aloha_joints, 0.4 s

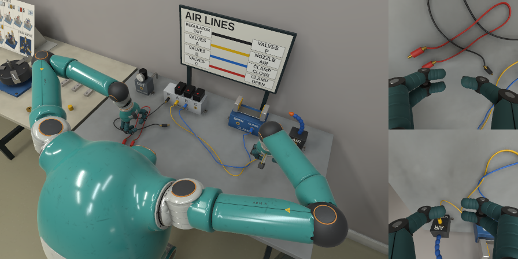R joints 86 106 -73 128 85 -72 -43, 412 -396 121, 31 -12 -94, 4 99 -11, 23, tips 0 -20 129, 12 19 131, -12 20 131. L joints 96 73 -76 141 84 -78 -107, 344 161 81, 19 -5 -98, 94 -29 20, 23, tips 0 21 129, 12 -19 130, -12 -19 130. Torso joints 467. Base. Camera -214 -376 943, 58 28 -76, 45 -89 2
[1.673, 1.274, -1.333, 2.462, 1.464, -1.365, -1.860, 0.18, 0.000, 0.021, 0.129, 0.012, -0.019, 0.130, -0.012, -0.019, 0.130, 1.504, 1.848, -1.272, 2.226, 1.486, -1.248, -0.748, 0.18, 0.000, -0.020, 0.129, 0.012, 0.019, 0.131, -0.012, 0.020, 0.131, 0.467, 0.000, 0.000, 0.000]

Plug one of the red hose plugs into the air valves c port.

[1.665, 1.248, -1.344, 2.439, 1.574, -1.396, -2.389, 0.18, 0.000, 0.021, 0.129, 0.012, -0.019, 0.130, -0.012, -0.019, 0.130, 1.504, 1.848, -1.273, 2.226, 1.486, -1.248, -0.748, 0.18, 0.000, -0.020, 0.129, 0.012, 0.019, 0.130, -0.012, 0.020, 0.131, 0.467, 0.000, 0.000, 0.000]
